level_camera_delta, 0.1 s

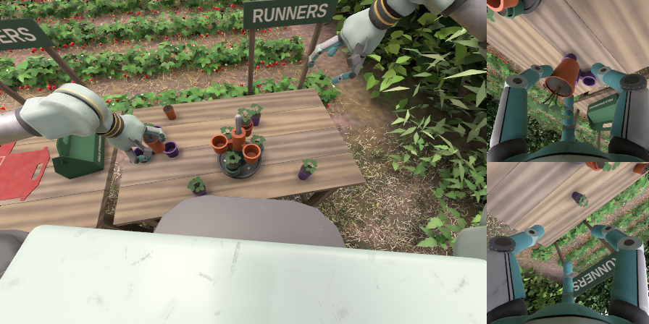R 240 309 497, -28 89 35, -55 -45 71, 82, tips 0 -49 147, 42 24 147, -42 24 147. L -296 465 337, 6 93 37, -16 37 -91, 63, tips 0 49 147, 32 -16 149, -30 -15 148. Base. Camera 714, 0 87 50, 100 0 0

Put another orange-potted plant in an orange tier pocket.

R500500500500500500501t500500500i500500500m500500500 L539453517500509500485t500500500i491502498m508502498 B500500500
